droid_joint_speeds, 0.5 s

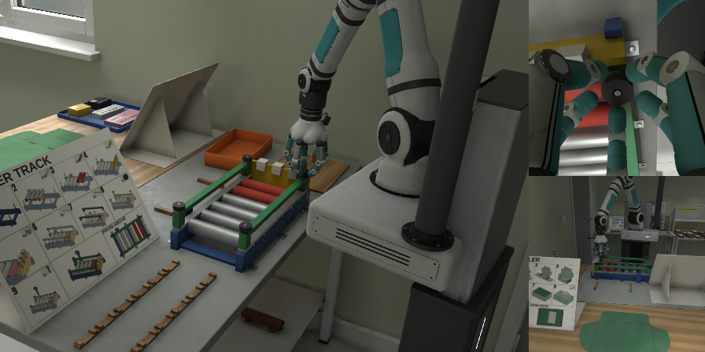R joints 30 21 127 0 33 -158, 417 -207 124, 0 0 -100, -61 79 0, 36, tips 0 -26 147, 25 -8 146, 16 21 146, -15 21 147, -25 -8 147. Torso joints 692. Base. Camera -289 1046 756, 51 -75 -42, -81 -58 7

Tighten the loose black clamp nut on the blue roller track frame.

[0.00, 0.01, 0.00, 0.00, -0.01, -0.22, 0.78, 0.000, 0.004, 0.000, -0.003, 0.001, 0.000, -0.002, -0.002, 0.000, 0.001, -0.005, 0.001, 0.006, 0.001, 0.000, 0.000, 0.000, 0.000, 0.000]
